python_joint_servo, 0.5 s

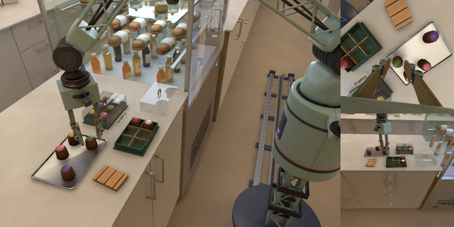R joints -27 54 84 0 43 70, 830 413 59, 0 0 -100, 68 74 0, 54. Torso joints 269. Base. Camera 282 1014 748, 27 -74 -61, -94 -35 1
arm.servo_j([-0.477, 0.940, 1.462, -0.004, 0.743, 1.225])
arm.gripper.move(0.054)
torso.move(0.269)
base.move(0.000, 0.000, 0.000)

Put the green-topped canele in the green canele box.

arm.servo_j([-0.478, 0.936, 1.472, -0.005, 0.729, 1.227])
arm.gripper.move(0.039)
